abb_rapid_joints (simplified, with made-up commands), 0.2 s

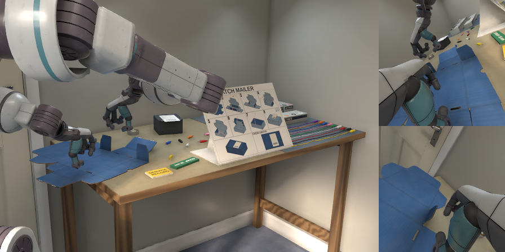R joints 73 36 -69 83 80 -55 -26, 765 -74 89, 0 0 -100, 45 89 0, 26, tips 24 26 133, 25 91 135, 8 54 93. L joints 73 36 -103 126 0 -80 96, 519 -26 43, 23 -7 -97, -96 16 -24, 27, tips 24 -26 134, 25 -91 136, 8 -54 93. Torso joints 539. Base. Camera -805 -580 557, 96 13 -26, 14 -99 1
T_ROB_R: MoveAbsJ [72.8,35.6,-69.0,82.7,80.5,-54.7,-25.7], v10, fine, tool0;
T_ROB_R: g_MoveTo 26.5;
T_ROB_R: Set_thumb [24.5,25.6,133.2];
T_ROB_R: Set_index [24.7,90.8,135.0];
T_ROB_R: Set_middle [8.3,54.1,93.4];
T_ROB_L: MoveAbsJ [73.5,35.7,-103.2,125.6,0.4,-80.0,96.0], v10, fine, tool0;
T_ROB_L: g_MoveTo 26.9;
T_ROB_L: Set_thumb [24.0,-25.6,133.9];
T_ROB_L: Set_index [24.6,-91.4,136.0];
T_ROB_L: Set_middle [8.4,-54.4,92.7];
Set_torso [539.4];
Set_base [0.0,0.0,0.0];

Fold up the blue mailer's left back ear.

T_ROB_R: MoveAbsJ [72.7,35.6,-69.1,82.6,80.4,-54.6,-25.7], v20, fine, tool0;
T_ROB_R: Set_index [24.7,90.8,134.9];
T_ROB_R: Set_middle [8.3,54.5,93.9];
T_ROB_L: MoveAbsJ [73.4,45.6,-107.3,128.3,-13.6,-67.8,96.6], v300, fine, tool0;
T_ROB_L: Set_thumb [24.1,-25.3,133.1];
T_ROB_L: Set_index [24.8,-91.2,135.7];
T_ROB_L: Set_middle [8.4,-54.4,92.4];
